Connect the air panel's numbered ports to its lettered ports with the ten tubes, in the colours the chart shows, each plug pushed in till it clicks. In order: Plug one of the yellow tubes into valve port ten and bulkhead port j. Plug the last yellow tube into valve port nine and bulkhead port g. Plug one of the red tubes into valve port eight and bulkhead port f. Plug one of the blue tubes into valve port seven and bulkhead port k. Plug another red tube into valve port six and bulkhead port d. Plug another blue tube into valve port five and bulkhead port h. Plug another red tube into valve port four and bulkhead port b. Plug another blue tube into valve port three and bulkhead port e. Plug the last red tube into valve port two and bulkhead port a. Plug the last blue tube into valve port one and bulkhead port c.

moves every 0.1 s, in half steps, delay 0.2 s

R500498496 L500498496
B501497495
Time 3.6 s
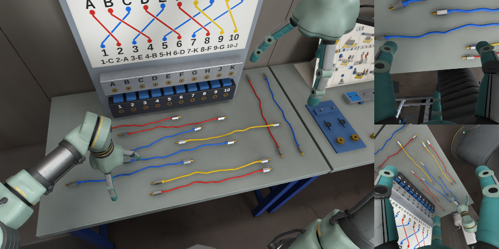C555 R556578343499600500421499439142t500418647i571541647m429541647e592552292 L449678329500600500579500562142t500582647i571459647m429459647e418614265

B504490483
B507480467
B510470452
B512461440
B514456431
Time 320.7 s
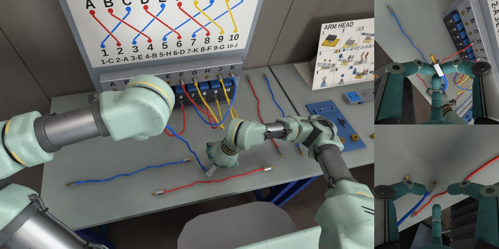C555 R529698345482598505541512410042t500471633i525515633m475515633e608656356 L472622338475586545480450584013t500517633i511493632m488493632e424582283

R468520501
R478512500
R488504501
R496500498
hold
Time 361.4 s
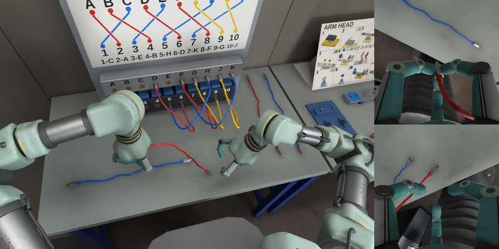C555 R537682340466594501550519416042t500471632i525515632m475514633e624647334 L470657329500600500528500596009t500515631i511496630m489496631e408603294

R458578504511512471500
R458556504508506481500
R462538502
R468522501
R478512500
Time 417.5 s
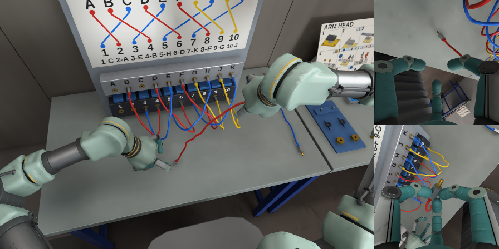C555 R547621357501586551521550416013t500482633i510507632m489507632e615584327 L484674337542589517508477597042t500529633i525486632m475485632e400632291

L500498498
L502500500
L504512504500498504500
L507530511501498510500
L512558521502498518500
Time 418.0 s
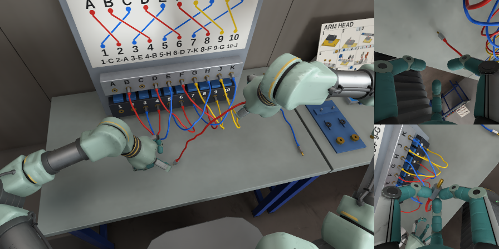C555 R547621357502586551521550416013t500482633i510507632m489507631e615584327 L484674338542589518508477597042t500529633i525486632m475485632e400632291

L517582529502498524500
L522600536505498528500
L526604538505498530500
L530596537504498526500
L533580533504498522500
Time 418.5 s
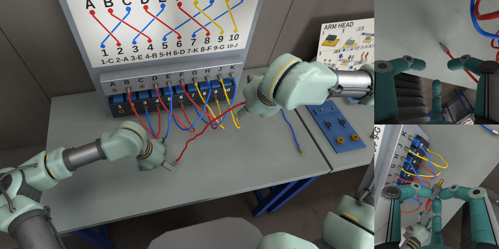C555 R547621357502586551521550416013t500482633i510507632m489507631e615584327 L486688343530594519509477597042t500529633i525486632m475485632e407636298

L537556529
L538534522503500508500
L532518515
L523508510
L513504505
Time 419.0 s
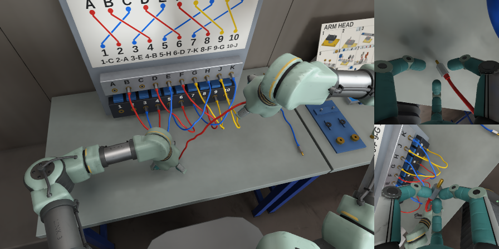C555 R547622357502586551521550416013t500482633i510507632m489507631e615584327 L493705351516597521512477597042t500529633i525486632m475485632e421644308

hold
L502498498
hold
hold
hold
hold
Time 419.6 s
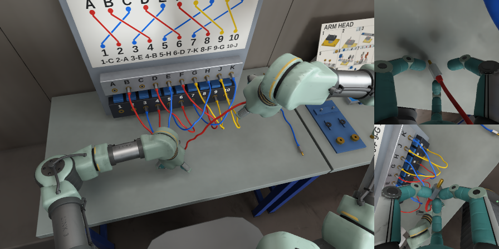C555 R547621357502586551521550416013t500482633i510507632m489507631e615584327 L497706352515597521512477596042t500529633i525486632m475485632e424645310

L498496496
hold
hold
L500496498
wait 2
Lt500496499i498501500m502501500
Lt500488499i491505500m509505500
Lt500487499i490506500m510506500
Lt500490500i490506500m510506500
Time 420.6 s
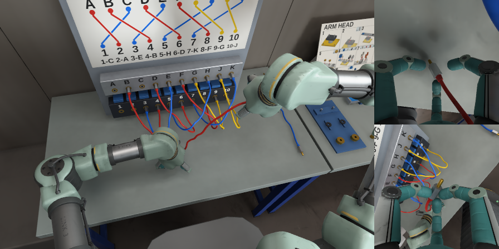C555 R547622357502586551521550416013t500482633i510507632m489507631e615584327 L497706352515597521512477596042t500529633i525486632m475486632e424645310

Lt500493500i490506500m510506500
Lt500493501i500499500m504502500
Lt500501500i498501499m502501499
Lt500498495i492505493m509505492
Lt500495493i486508490m514509488
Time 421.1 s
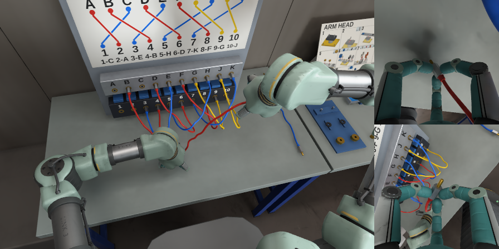C555 R547621357502586551521550416013t500482633i510507632m489507631e615584327 L497706352515596521512477596015t500515633i514492633m486492634e424645310

Lt500495495i490506493m510507492
Lt500493495m507507494
L500490498
L500480498m506507495
L496464496498500500500
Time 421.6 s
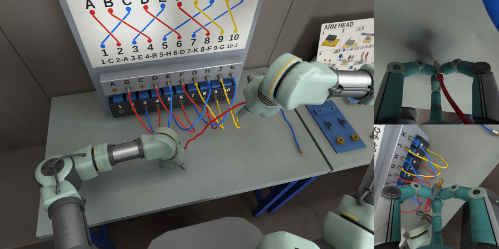C555 R547622357502586551521550416013t500482633i510507632m489507631e615584327 L497706352515597521512477596010t500516631i510495629m490493630e424645310

R498498498 L489448493
R494512497498500500500 L473434487494504505500
R487532495494500499500 L460426482493506507500
R475568492488500497500 L445422475489508511500m506508495
R465598491482500496500 L437420472487510511500
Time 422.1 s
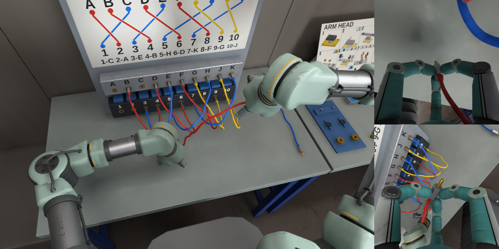C555 R547622357502586551520550416013t500482633i510507632m489507631e615584327 L495698351515597520513478597010t500516631i510495629m490493630e423639310

R457624490477500494500 L431420470485510513500t500491493i492505494m507510493
R455636488473500495500 L429420471485510511500t500490493i491506493m509510492
R453644488473500495500 L431420470485510511500t500489492i489507492m511511490
R453644488473500495500e441602558 L435420470485510511500
R453646488473500495500 L443430473487508511500t500489492
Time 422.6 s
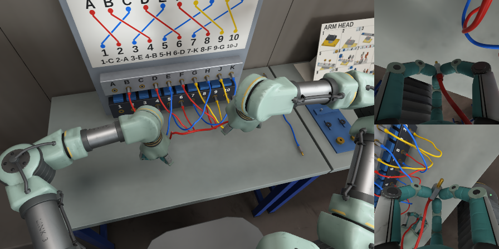C555 R540644355505592538522537410013t500482633i510507632m489507631e607593336 L481682346508599510521488597009t500516630i510495629m489495630e415622305

R453644488473498495500 L456446478489508511500
R455646488473500495500 L472466485
R455644488473500495500 L485480491t500491494i493506494m508508493
R459636488475500494500t500508494m499496499 L494490497498500502500t500493495i495505496m506507495
R465622489480498496500
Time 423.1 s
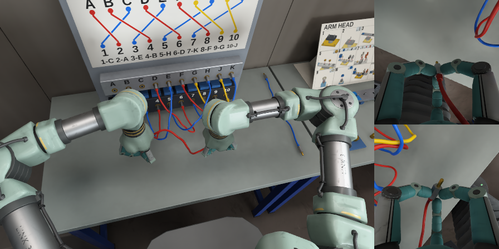C555 R529677353510598518524515404013t500482633i510507632m489507631e593616347 L469668340501600501528499596009t500515630i510495630m489495630e411610299

R475600492486500497500
R487578495
R496552496498500500500e492554497
R500532496e498540496
R500514498
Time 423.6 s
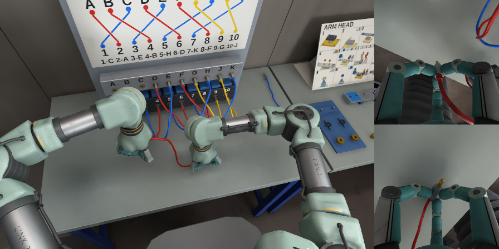C555 R522704351514599503524500403013t500482632i510507632m489507631e584636349 L468667340500600500528500596009t500516631i510495630m489496630e411609299

R500504500
hold
hold
hold
hold
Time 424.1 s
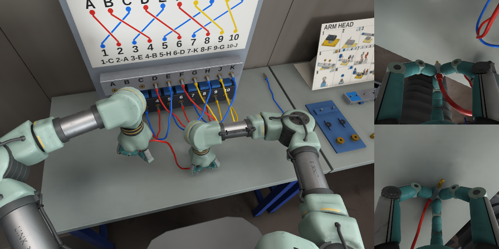C555 R522709351513599503524500403013t500482632i510507632m489507631e584641349 L468667340500600500528500596009t500516631i510495630m489496630e411609299

Lt500492494i496505496m505507495
R504498496 L504498498
hold
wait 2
R502496500t500507496i498496498m500497500
Rt500503498i499498499m500498500
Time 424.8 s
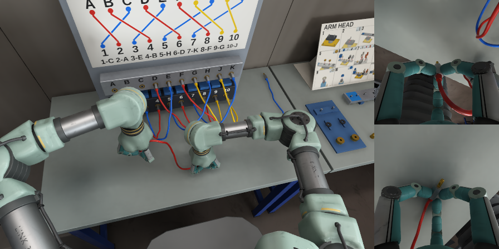C555 R522709350513599503524500403013t500482632i510507632m489507631e584641349 L469667340500600500528500596010t500515630i510496630m488497630e411609299

R504496500t500499500i501500500m499500500
R506498499t500498500i502501500m498501500
R508498499t500496500i503501500m497502500
R508496499t500496500i504502500m496502500
R512488499t500490501i512506500m490506500 L500494498
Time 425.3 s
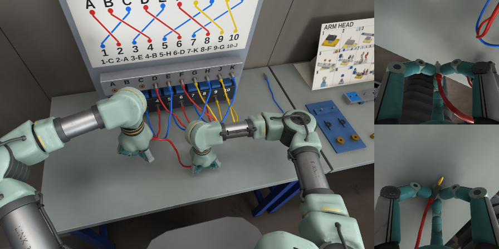C555 R523709351513599503524500403016t500481632i511508632m488507631e585641349 L469667340500600500528500596010t500515630i510496630m488497630e411609299

R518474500500500502500t500491501i512506500m489506501 L500492496
R528450501499494510500t500494500 L498482496
R536426503498488520500 L495472494
R544402500496476539500 L491460495
R546388496495466555500 L491454495
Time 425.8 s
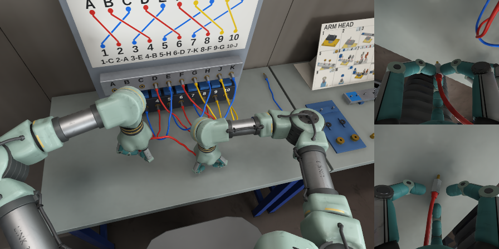C555 R527701351508600503527501404041t500471633i524514632m476514632e593637348 L468665340500600500528500596010t500515630i510496630m488497630e411608299

R546382494498460564500 L492458497i496506496
R542388494500460566500 L496466496
R534408495503466556500 L498480496
R522432496502476542500
R510462495502486524500 L496496498
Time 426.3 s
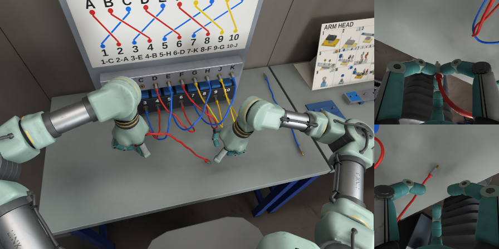C555 R535679351468595499547515413042t500471633i525515632m476514632e618637339 L467658339500600500528500596010t500515630i511497630m488497630e411603297

hold
hold
hold
hold
hold
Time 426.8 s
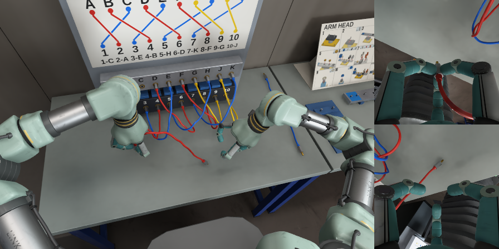C555 R536673350454589496552523417042t500471633i525515632m476514632e628639333 L466657340500600500528500596010t500515630i511498630m488497630e411603296

Li494504496m507506495
hold
R498498496
hold
R498498496
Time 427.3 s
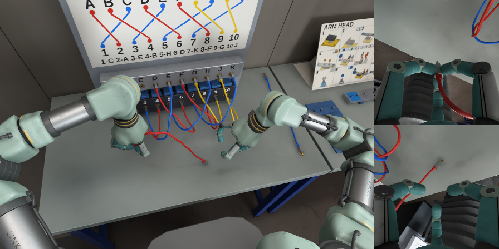C555 R536673350455589496551523417042t500471633i525515632m476514632e628639333 L466657339500600500528500596010t500515630i511498630m488497631e411603296

hold
hold
R496512498501502494500
R490530499505504485500
R482558500509508471500
R474578502512510461500
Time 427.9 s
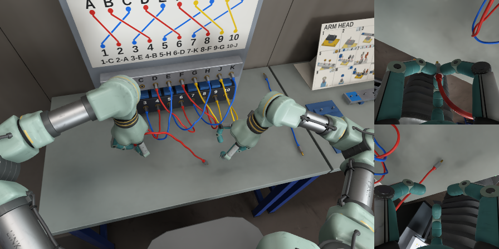C555 R536674350456590497551522417042t500471633i525515632m476514632e628640333 L466657339500600500528500596010t500515630i511498630m488497631e411603296

R468596503516514452500
R464602503517514450500
R460594504516512456500
R458578504513510467500e397524534
R460556502508506481500e420530520
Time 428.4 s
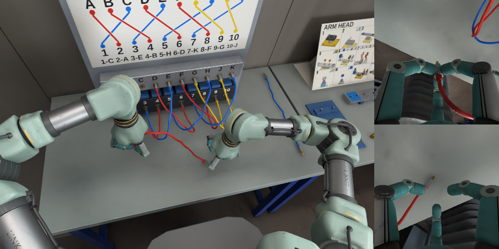C555 R531694351487599509550514414042t500471633i525515632m476514632e611641342 L466657340500600500528500596010t500515630i511498630m488497631e411603296

R462540502505504491500
R470522501 Lt500493495i494503495
R478514500
R488506499 L502498498
hold
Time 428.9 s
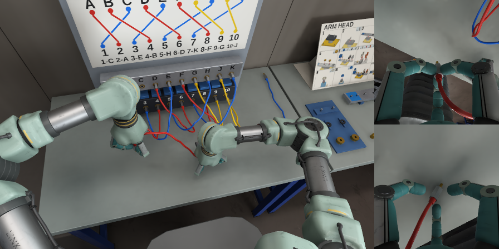C555 R523705353499599514548513413042t500471633i525515632m476514632e594646347 L466657339500600500528500596010t500515630i511497630m488497631e411603296

hold
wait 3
R502496498
hold
R502496500
hold
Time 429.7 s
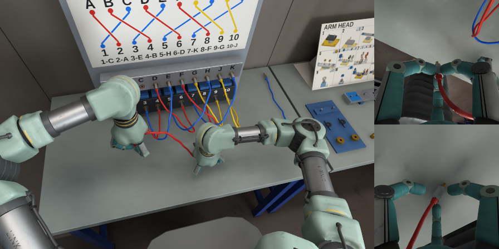C555 R522706353499599514548513413042t500471633i525515632m476514632e593647347 L466657339500600500528500596010t500515630i511497630m488497631e411603296

Li493502496m507506494
hold
hold
Rt500510500i493496500m507496500
Rt500513500i490494500m510494500
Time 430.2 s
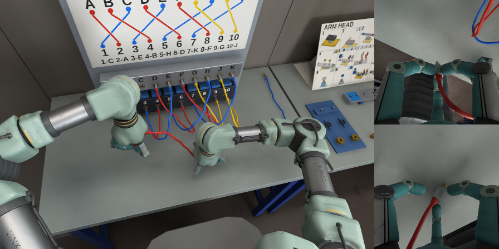C555 R522706353499599514548513413042t500471633i525515632m476514632e593647347 L466657339500600500528500596010t500515630i511497630m488497630e411603296

Rt500512500i490494500m510494500
Rt500509500i490494500m510494500
Rt500507500i496497500m504498500
Rt500506500i496497500m504498500
Rt500499498i497498497m504498497
